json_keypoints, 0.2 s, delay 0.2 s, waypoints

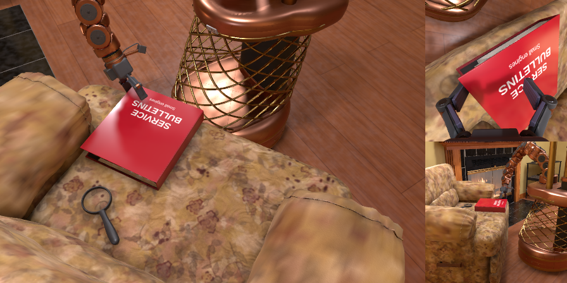R 474 114 536, -19 47 -86, -14 86 50, 96. Camera 668 883 1369, -31 -48 -82, -85 52 1
{"arm": {"points": [496.9, 58.3, 639.6, 482.4, 64.8, 507.3, 466.1, 164.2, 564.8]}}

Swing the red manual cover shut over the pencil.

{"arm": {"points": [496.8, 58.4, 636.6, 482.2, 64.9, 504.4, 466.3, 164.2, 561.5]}}
